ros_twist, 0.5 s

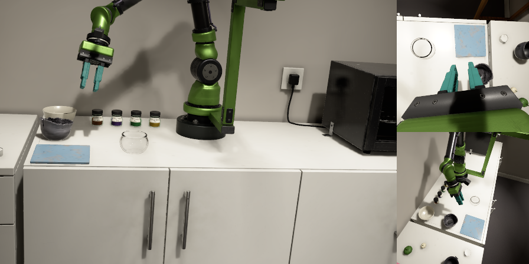R 371 137 174, 15 44 -89, 97 12 22, 27. Camera 359 1645 463, -20 -94 -26, -98 19 8

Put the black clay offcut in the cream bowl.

twist: {linear: {x: 0.151, y: -0.073, z: -0.116}, angular: {x: -0.82, y: -0.10, z: 0.97}}
gripper: {position: 0.027}
